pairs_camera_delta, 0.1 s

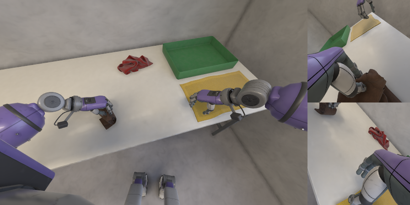R 217 29 529, 0 53 85, -76 -55 34, 51, tips 15 14 124, 21 80 125, 4 80 125, -12 80 121. L -227 49 553, 17 44 88, -88 47 -7, 5, tips 16 -31 125, 22 -52 126, 3 -50 127, -13 -48 122. Base. Head 5 58. Camera 566, 0 -53 -85

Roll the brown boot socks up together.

R: grip=-1 thumb thumb_x=+0 thumb_y=+0 thumb_z=+0 index index_x=+0 index_y=+0 index_z=+0 middle middle_x=+0 middle_y=+0 middle_z=+0 ring ring_x=+0 ring_y=+0 ring_z=+0 | L: position x=-6 y=+2 z=-3 rotation rx=+3.4 ry=+6.4 rz=-4.0 grip=-5 thumb thumb_x=+5 thumb_y=-44 thumb_z=-23 index index_x=-4 index_y=+29 index_z=-15 middle middle_x=+3 middle_y=+16 middle_z=-9 ring ring_x=+0 ring_y=+0 ring_z=+0 | base forward=+0 left=+0 turn_left=+0.0
